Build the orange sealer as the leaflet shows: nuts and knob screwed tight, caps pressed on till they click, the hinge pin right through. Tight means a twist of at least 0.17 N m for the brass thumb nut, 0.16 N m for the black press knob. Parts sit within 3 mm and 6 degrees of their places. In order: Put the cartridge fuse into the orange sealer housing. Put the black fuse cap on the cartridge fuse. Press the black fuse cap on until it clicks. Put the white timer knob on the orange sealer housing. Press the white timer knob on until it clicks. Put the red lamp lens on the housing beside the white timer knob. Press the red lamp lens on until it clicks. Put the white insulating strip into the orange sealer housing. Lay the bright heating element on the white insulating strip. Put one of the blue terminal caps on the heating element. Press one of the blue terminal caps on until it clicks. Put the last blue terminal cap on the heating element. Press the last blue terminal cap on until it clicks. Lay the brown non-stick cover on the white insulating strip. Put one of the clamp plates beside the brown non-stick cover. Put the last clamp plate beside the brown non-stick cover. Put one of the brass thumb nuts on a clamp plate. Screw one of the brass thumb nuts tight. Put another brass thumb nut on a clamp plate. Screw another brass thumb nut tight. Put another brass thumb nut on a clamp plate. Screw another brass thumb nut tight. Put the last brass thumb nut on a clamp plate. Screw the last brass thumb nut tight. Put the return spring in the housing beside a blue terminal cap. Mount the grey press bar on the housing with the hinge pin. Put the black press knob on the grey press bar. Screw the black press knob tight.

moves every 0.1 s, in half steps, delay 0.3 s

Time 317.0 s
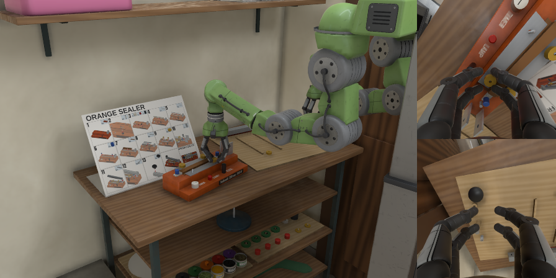C523 R617644659500600500407500464028t518478646i518522646m482522647r482478647e643605590 L505655581500600500403499526012t519514647i518486646m482484647r482519648e558604525

L512500486500624500500t499500500m500503499r500498499e510496490
L511500488499624498500r500501500e505502493
L511500488499624498500t498503501e503506495
L504498489500624500500t498508503e501504494
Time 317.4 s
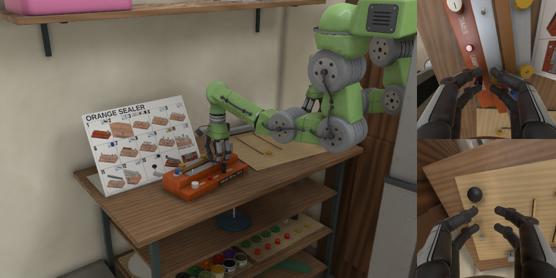C523 R616644658500600500407500464028t518478646i518522646m482522647r482478647e643605590 L506656578499600500459500591011t520513646i518486646m482485647r482513646e560601522

L498500491500624500500t498511504e499500496
L494504492499624498500t498513505e494500499
L491504492499616498500t499515505e493498501
L493502495499576498500t500512504
